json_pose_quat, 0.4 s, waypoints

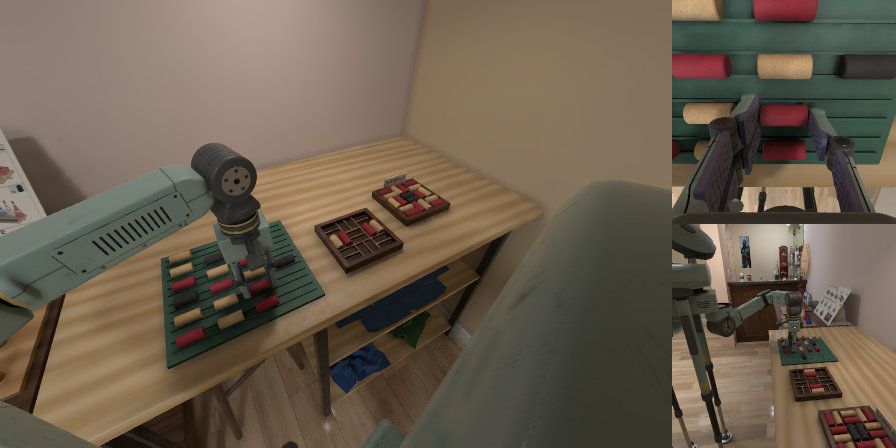R 564 -173 45, 0 0 -100, -26 -97 0, 43. Base. Camera 217 -59 473, 55 -53 -65, -70 -72 0
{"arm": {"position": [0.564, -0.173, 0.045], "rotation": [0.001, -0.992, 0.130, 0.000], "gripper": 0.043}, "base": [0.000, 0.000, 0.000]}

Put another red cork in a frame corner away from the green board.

{"arm": {"position": [0.565, -0.208, 0.075], "gripper": 0.039}}
